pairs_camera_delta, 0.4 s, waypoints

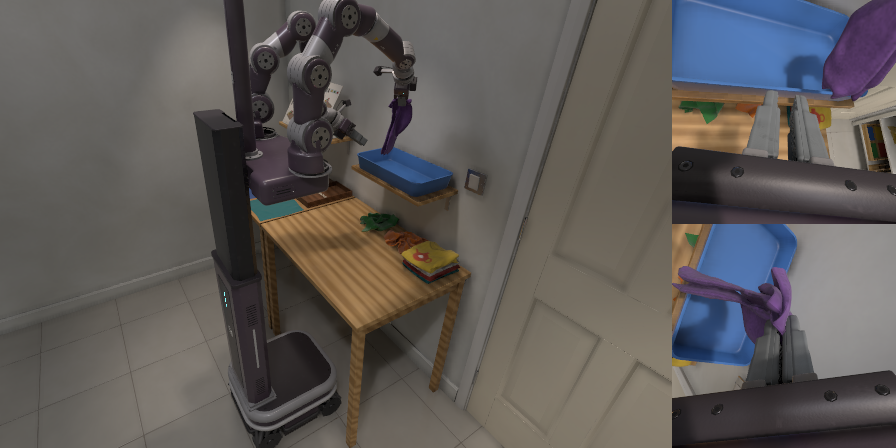R 242 -448 1357, 15 32 94, 19 -94 29, 7. L 104 -330 1487, 77 47 43, 35 24 -90, 14. Base. Camera 951, 2 -86 -50

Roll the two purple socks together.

R: position x=+0 y=+0 z=-1 rotation rx=+0.5 ry=+0.0 rz=+0.0 grip=-1 | L: position x=+14 y=+7 z=-54 rotation rx=+5.0 ry=+17.5 rz=-1.5 | base forward=+0 left=+0 turn_left=+0.0
